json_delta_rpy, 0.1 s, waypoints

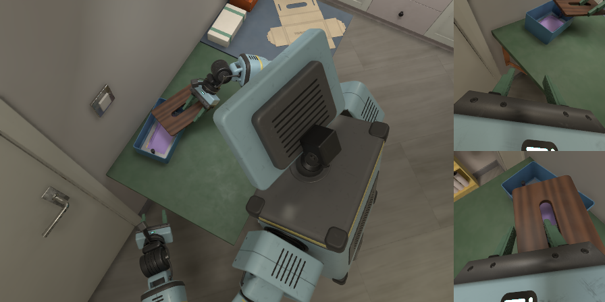R 546 -153 106, 28 69 -67, 93 -38 -1, 58. L 455 262 116, 51 -60 -61, -76 -64 -1, 59. Base. Camera 162 350 1302, 14 -33 -93, -89 -46 3

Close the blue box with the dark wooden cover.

{"right": {"position": {"x": 11.6, "y": 28.9, "z": -2.0}, "rotation": {"roll": 0.0, "pitch": 0.0, "yaw": 9.0}, "grip": 0.43}, "left": {"position": {"x": 0.4, "y": -0.1, "z": 0.0}, "rotation": {"roll": 0.1, "pitch": 0.4, "yaw": -0.2}}, "base": {"forward": 0.1, "left": 0.5, "turn_left": 0.0}}
